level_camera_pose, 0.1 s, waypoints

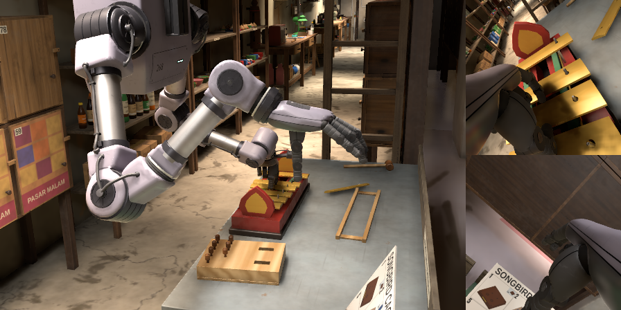R 159 289 894, 34 93 -10, 92 -35 -15, 96, tips 15 -12 123, 26 105 124, 5 106 125, -16 106 122, -40 102 103. L 120 647 1765, 1 100 0, -15 0 -99, 20, tips 15 -22 110, 23 -69 111, 5 -45 62, -12 -43 56, -28 -40 51. Base. Camera 728, -1 29 96, 100 3 0
R540572473534593490592465485096t500500500i500500500m500500500r500500500l500500500 L530662691501600500485500401020t500500500i500500500m500500500r500500500l500500500 B500500500

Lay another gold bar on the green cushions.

R540572473533594490592465484096 L530662691500600500486500401006t505471485i498526484m500500501l500501501
